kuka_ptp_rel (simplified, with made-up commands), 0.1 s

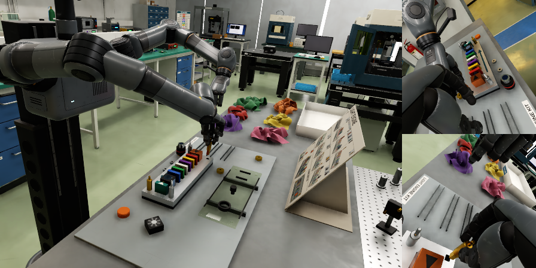R joints 103 26 -112 74 -30 31 130, 531 170 111, 0 0 -100, 13 99 0, 6, tips 17 37 123, 25 61 125, 6 59 124, -14 43 57. L joints 101 103 -117 100 -34 63 96, 469 313 186, -4 -2 -100, -23 97 -1, 14, tips 17 -25 124, 25 -67 124, 6 -44 75, -13 -40 66. Torso joints 655. Base. Camera 888 -692 545, -38 83 -40, 89 44 7

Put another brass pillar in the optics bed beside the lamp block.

R: PTP_REL {A1 -0.37, A2 -0.36, A3 -0.06, A4 -0.39, A5 0.01, A6 -0.13, A7 -0.20}
R: GRIP(0.0)
L: PTP_REL {A1 -0.06, A2 0.36, A3 0.11, A4 0.10, A5 -0.14, A6 0.19, A7 -1.00}
